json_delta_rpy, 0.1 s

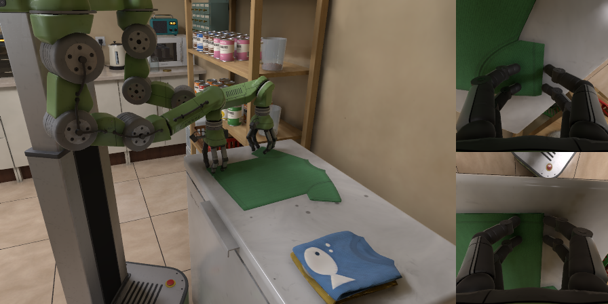R 351 139 16, 2 -3 -100, -58 82 -3, 35, tips 18 -25 147, 18 26 147, -18 26 147, -18 -26 147. L 511 335 15, 3 -2 -100, -90 43 -4, 36, tips 18 26 146, 18 -26 147, -18 -26 147, -18 25 146. Base. Camera 560 -907 560, -14 90 -42, 99 16 1

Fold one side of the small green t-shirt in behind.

{"right": {"position": {"x": 0.6, "y": -0.7, "z": 0.0}, "grip": 0.25, "thumb": {"thumb_x": 0.0, "thumb_y": 1.4, "thumb_z": -0.1}, "index": {"index_x": 0.0, "index_y": -0.8, "index_z": -1.0}, "middle": {"middle_x": 0.0, "middle_y": -1.8, "middle_z": -1.0}, "ring": {"ring_x": 0.0, "ring_y": 1.2, "ring_z": -1.0}}, "left": {"position": {"x": 0.6, "y": -0.6, "z": -0.1}, "grip": 0.11, "thumb": {"thumb_x": 0.0, "thumb_y": -5.2, "thumb_z": -2.1}, "index": {"index_x": 0.0, "index_y": 8.3, "index_z": -3.1}, "middle": {"middle_x": 0.0, "middle_y": 8.3, "middle_z": -3.1}, "ring": {"ring_x": 0.0, "ring_y": -8.1, "ring_z": -3.1}}}
